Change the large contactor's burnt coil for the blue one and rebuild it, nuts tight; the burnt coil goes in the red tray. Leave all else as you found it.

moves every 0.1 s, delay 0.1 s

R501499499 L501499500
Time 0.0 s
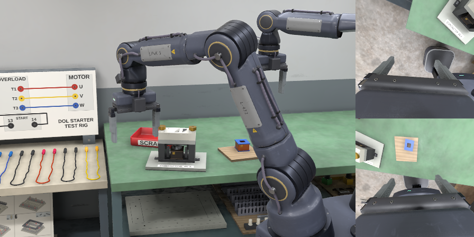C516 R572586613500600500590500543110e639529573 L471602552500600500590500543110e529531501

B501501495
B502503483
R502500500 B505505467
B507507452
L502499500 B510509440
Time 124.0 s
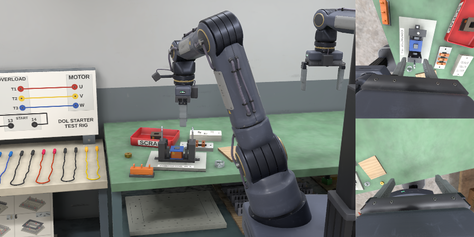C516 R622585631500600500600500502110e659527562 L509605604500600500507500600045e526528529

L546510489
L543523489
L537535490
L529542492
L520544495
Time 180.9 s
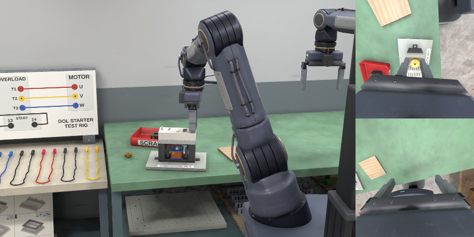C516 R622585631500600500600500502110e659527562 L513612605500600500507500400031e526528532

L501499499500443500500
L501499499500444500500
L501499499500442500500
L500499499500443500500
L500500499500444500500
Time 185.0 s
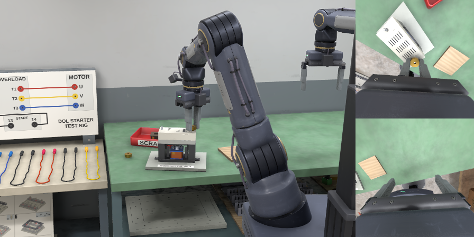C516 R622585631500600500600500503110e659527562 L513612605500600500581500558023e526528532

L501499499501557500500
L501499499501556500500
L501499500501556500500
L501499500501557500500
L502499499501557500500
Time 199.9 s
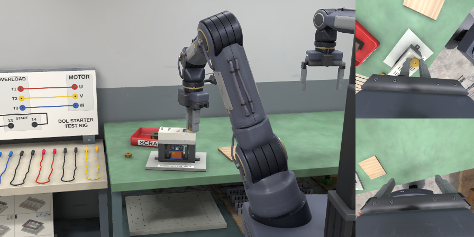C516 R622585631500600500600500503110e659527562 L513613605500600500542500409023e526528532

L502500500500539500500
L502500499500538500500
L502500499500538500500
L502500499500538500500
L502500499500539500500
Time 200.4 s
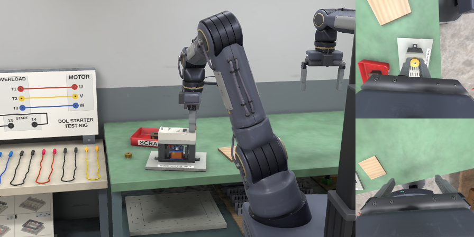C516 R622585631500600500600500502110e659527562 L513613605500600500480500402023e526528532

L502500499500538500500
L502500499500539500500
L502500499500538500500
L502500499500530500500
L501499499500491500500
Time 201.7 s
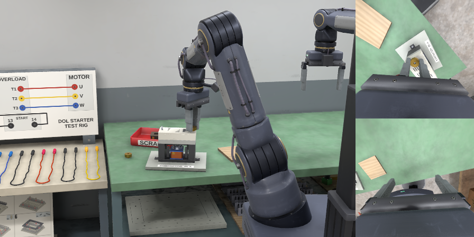C516 R622585631500600500600500502110e659527562 L513613605500600500433500426022e526528532

hold
hold
hold
hold
L500493499
L500486499500497500500
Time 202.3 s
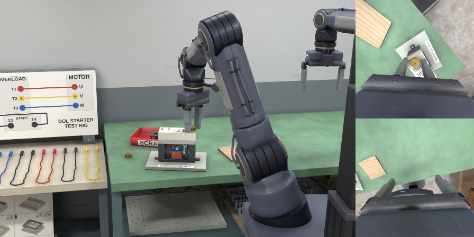C516 R622585631500600500600500503110e659527562 L513612605500600500434500425038e526528532

L498477500501484500500
L494472501501470500500
L485472502500458500500
L477479504500452500500
L467487506500448500500
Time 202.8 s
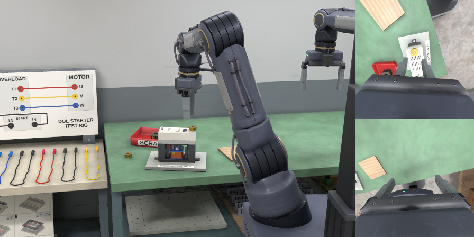C516 R622585631500600500600500503110e659527562 L507600606500600500484500401038e526528531

L461494508500448500500
L456502509500449499500
L453508509500450500500
L451515509500451500500
L453520509500452500500
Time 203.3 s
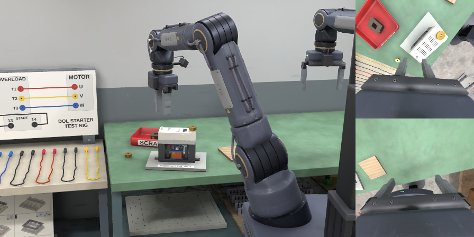C516 R622585631500600500600500502110e659527562 L483602611501600500569500427038e523530545

L456525509501452501500
L460529508501454501500
L464535507500453501500
L470540506500454500500
L477543504500455500500
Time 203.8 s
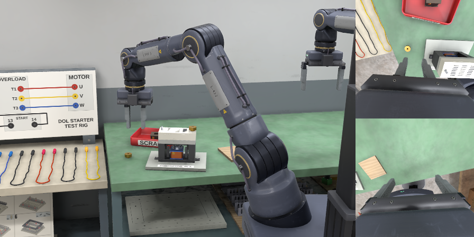C516 R622585631500600500600500503110e659527561 L464617615500600500600500496038e517537558

L484542502501459501500
L493532501501470501500
L498520500501481500500
L500508499500491500500
L501502499
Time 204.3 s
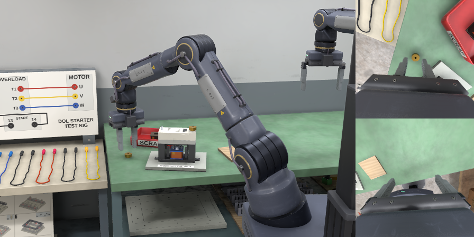C516 R622585631500600500600500503110e659527561 L458634617500600501587500550038e513544568

hold
hold
hold
L502506500
L502513501
L502516501
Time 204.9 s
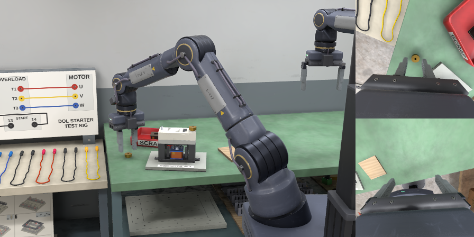C516 R622585631500600500600500502110e659527561 L458637617500600500587500550038e512545570

L501512500
L501506499
hold
L501499499
L501499499500500500480
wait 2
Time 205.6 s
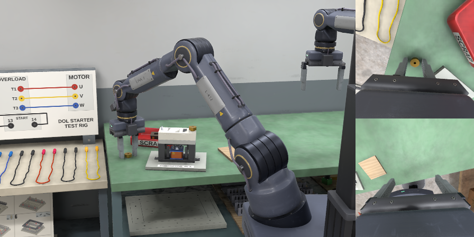C516 R622585631500600500600500503110e659527561 L458641617500600500587500550038e511547571

hold
hold
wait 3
L501496499
L501493499500499500500
L501490499500497500500
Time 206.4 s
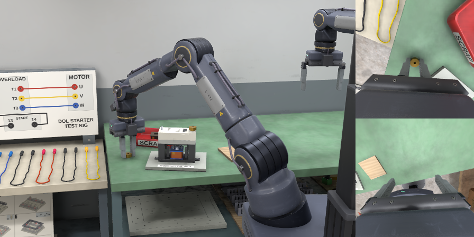C516 R622585631500600500600500503110e659527561 L458641617500600500587500550023e511547571

L501486499500492500500
L504473498500475500500
L508460497500458500500
L515455495500448500500
L520457493500445500500
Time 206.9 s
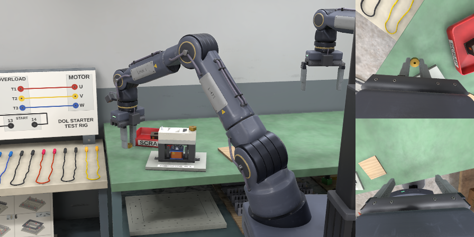C516 R622585631500600500600500503110e659527561 L460629617500600500564500576023e515542569

L524460491500445500500
L527463490500444500500
L528470489500445499500
L529474489500444499500
L529479489500444500500
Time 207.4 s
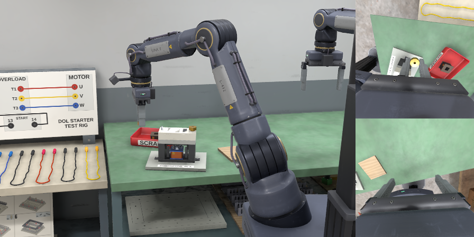C516 R622585631500600500600500502110e659527562 L472610612500600501471499596023e526532558

L528483489500444500500e513489477
L525490490500445499500
L521495492500445499500
L515501494500444500500
L510506496500448500500
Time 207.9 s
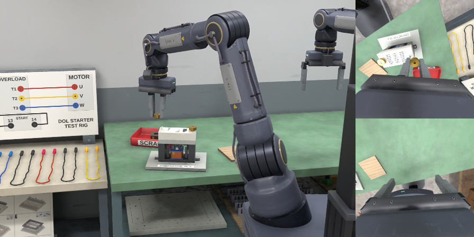C516 R622585631500600500600500503110e659527562 L485603608500600501404500527023e532527547

L506509498500466500500
L503509499500486500500
L501506498
hold
L500499499
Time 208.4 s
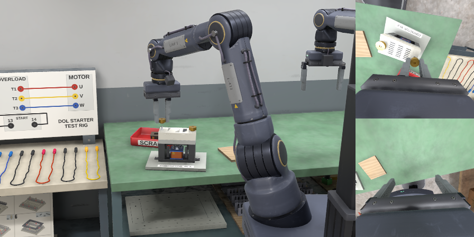C516 R622585631500600500600500503110e659527562 L488607607500600500403500477023e533527546

hold
L501499500500499500500
L502502500500497500500
L501505499500494500500
L501507499500491500500
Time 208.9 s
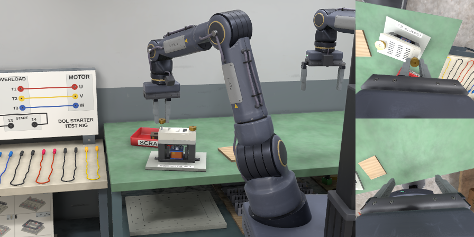C516 R622585631500600500600500502110e659527562 L488608607500600500403500474023e534527547

L501507499500490500500
L501507499500491500500
L501505499500492500500
L501503499
hold
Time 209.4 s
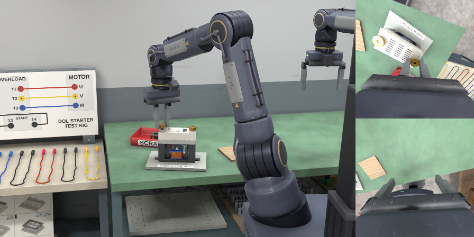C516 R622585631500600500600500502110e659527562 L488612607500600500408500460023e534527549

hold
L501500499501523500500
L501500499501545500500
L501500499500555500500
L501500499500556500500
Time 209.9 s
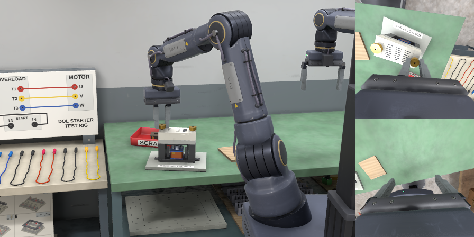C516 R622585631500600500600500503110e659527562 L488612607500600500400500498023e532527548

L501500499500557500500
L501500499500556500500
L501500499500557500500
L501500499500557500500
L501500499500557500500
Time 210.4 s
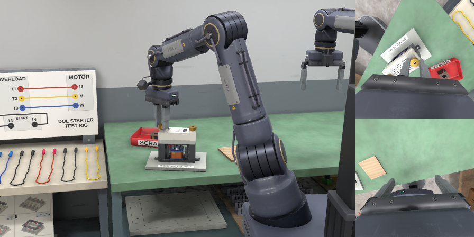C516 R622585631500600500600500503110e659527562 L488612607500600500447500585023e529528545

L501500499500557500500
L501500499500556500500
L501500499500556500500
L501500499500556500500
L501500499500556500500
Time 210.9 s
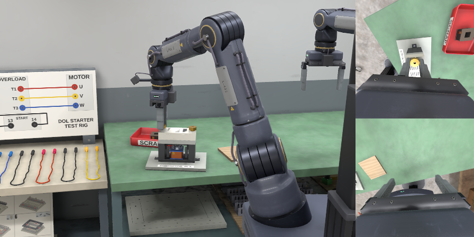C516 R622585631500600500600500503110e659527562 L488612607500600500545500589023e528528544

L501500499500556500500
L501500499500556500500
L501500499500557500500
L501500499500557500500
L501500499500556500500
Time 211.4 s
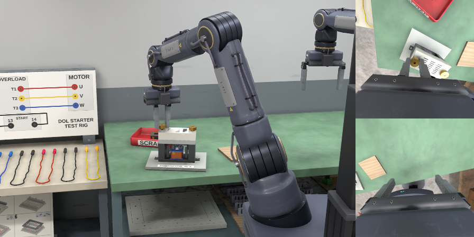C516 R622585631500600500600500503110e659527562 L488612607500600500600500508023e526529543

L501500499500556500500
L501500499500557500500
L501500499500557500500
L501500499500556500500
L501500499500556500500
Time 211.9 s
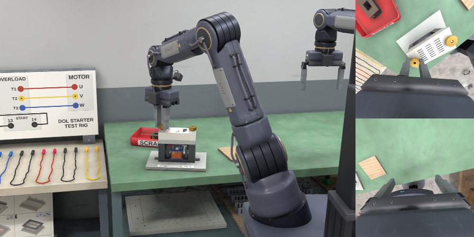C516 R622585631500600500600500503110e659527562 L488612607500600500567500425023e525529543

L501500499500557500500
L501500499500557500500
L501500499500556500500
L501500499500554500510
L501500499500539500508
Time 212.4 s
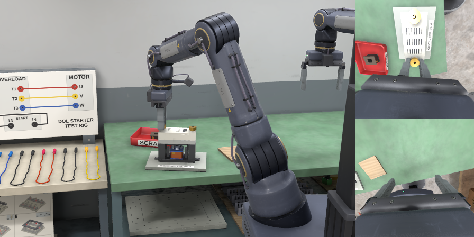C516 R622585631500600500600500503110e659527562 L488612607500600500473500404023e525529542

hold
L500500499501485500500
L500499499501458500500
L501498499500445500500
L501498500500444500500
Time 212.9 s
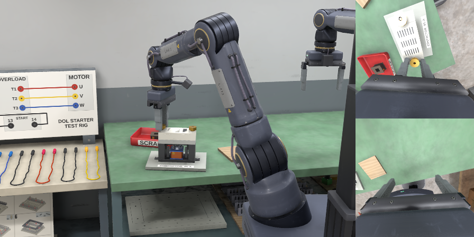C516 R622585631500600500600500502110e659527562 L488612607500600500467500406031e524529542

L501499500500442500500e504499504
L501500499500443500500
L501499499500443500500
L500499498500443500500
L501499499500442500500
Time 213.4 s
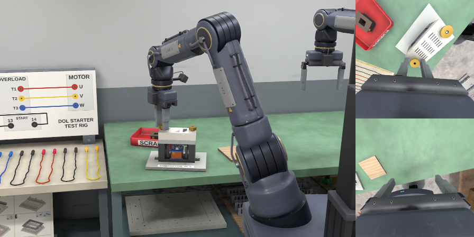C516 R622585631500600500600500502110e659527562 L488612607500600500570500429031e526529543

L501499499500442500500
L501499499500444500500
L501499499500443500500
L501499499500443500500
L501499499501442500500
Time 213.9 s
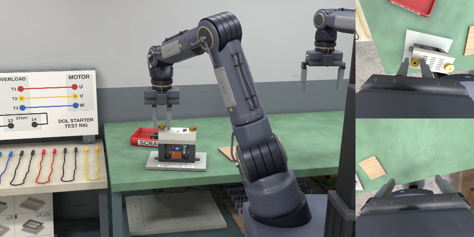C516 R622585631500600500600500503110e659527562 L488612607500600500599500513031e527528543

L501499499501443500500
L501499499500444500500
L500499499500443500500
L501499500500444500500e506499505
L501499499501444500500
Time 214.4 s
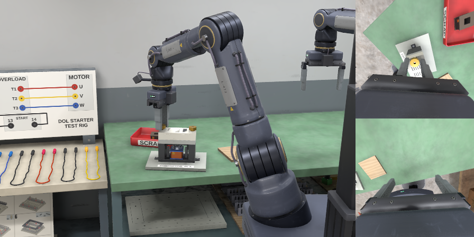C516 R622585631500600500600500503110e659527562 L488612607500600500529500596031e528528545

L501499499501444500500
L500499499500443500500
L501499499500444500500
L501500499500444500500
L501499499501443500500
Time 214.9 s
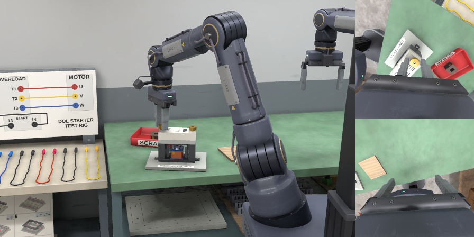C516 R622585631500600500600500503110e659527562 L488612607500600500441500581031e530528546

L501499499501443500500
L501499499500443500500e508499507
L501499499500444499500
L501499500500446500469
L501499499500463500500
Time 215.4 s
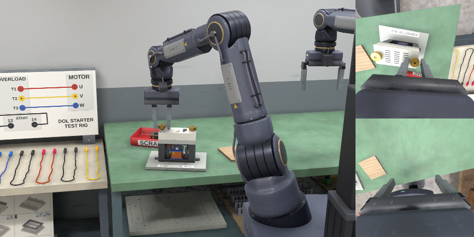C516 R622585631500600500600500503110e659527562 L488612607500600500400500491031e533527548

L501499499500481500500
L500499499500493500500
hold
hold
hold
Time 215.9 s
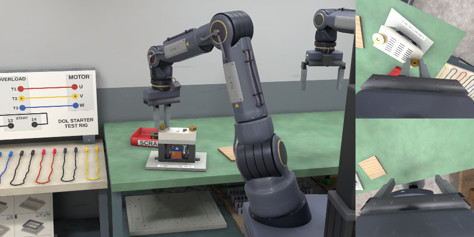C516 R622585631500600500600500503110e659527562 L488612607500600500410500456022e535527550

hold
L501499499500523500500
L501499499500545500500
L501499499500556500500
L501499499500556500500
L501499499500557500500
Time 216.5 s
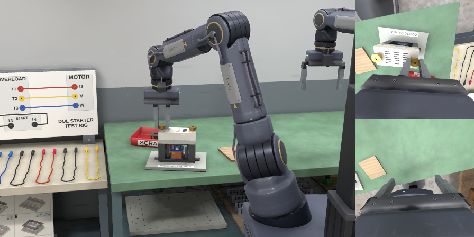C516 R622585631500600500600500503110e659527562 L488612607500600500401500516022e532527548

L501499499501557500500
L501499499501557500500
L500499499500556500500
L500499499500557500500
L500499499501557500500
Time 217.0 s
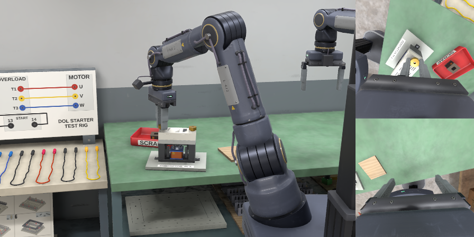C516 R622585631500600500600500502110e659527562 L488612607500600500463500593022e529528546

L500499499500556500500
L500499499500556500500
L500499500501556500500
L500499500500556500500
L500499500500557500500
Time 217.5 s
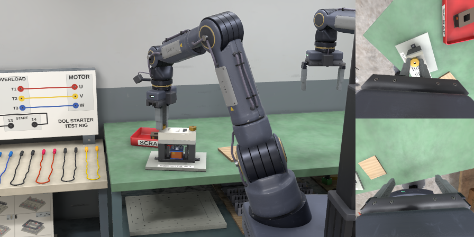C516 R622585631500600500600500503110e659527562 L488612607500600500560500580022e528528544

L500499500501557500500
L501499500501557500500
L501499500500556500500
L501499500500557500500
L501499500500556500500
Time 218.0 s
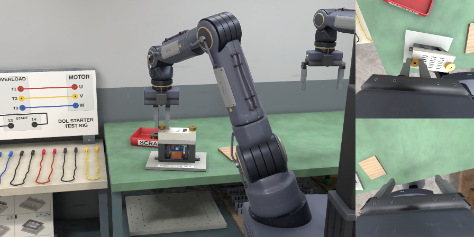C516 R622585631500600500600500503110e659527562 L488612607500600500598500479022e526529543

L501499500500557500500
L501499499500558500500
L501499499500556500500
L501499499500557500500
L501499500500557500500
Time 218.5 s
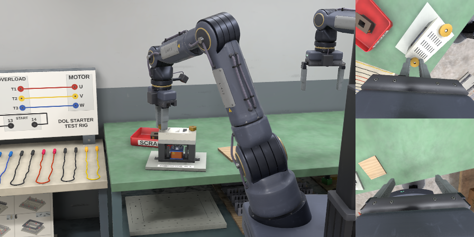C516 R622585631500600500600500502110e659527562 L488612607500600500533500406022e525529542

L501499500500557500500
L501499499500557500500
L501499499500554500510
L501499499500538500500
hold
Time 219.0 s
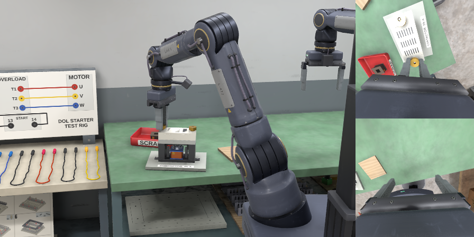C516 R622585631500600500600500502110e659527562 L488612607500600500444500417022e524529542

L501499499500485500500
L501499499500459500500
L501500499500445500500
L501500499500442500500
L501499499500443500500e504499503
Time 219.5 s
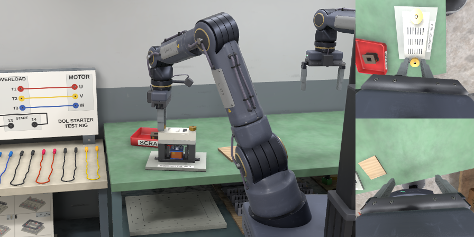C516 R622585631500600500600500502110e659527562 L488612607500600500507500400032e525529542

L500499499500444500500
L501499500500444500500
L500499499500443500500
L501499499500443500500
L501499499500442500500
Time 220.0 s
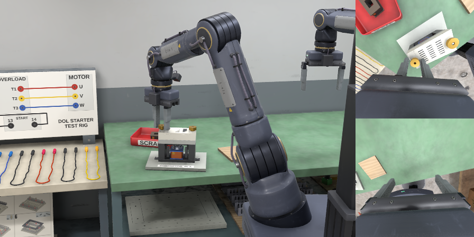C516 R622585631500600500600500503110e659527562 L488612607500600500583500445032e526529543

L501499499500442500500
L501499499500443500500
L501499499500444500500
L501499499500443500500
L501499499500444500500
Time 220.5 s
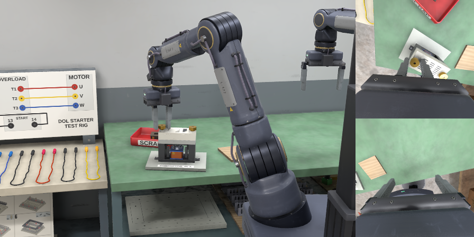C516 R622585631500600500600500503110e659527562 L488612607500600500585500552032e527528544

L501499499500442500500
L501499499500442500500
L501499499501444500500e505499504
L500499499501444500500
L501499499500444500500
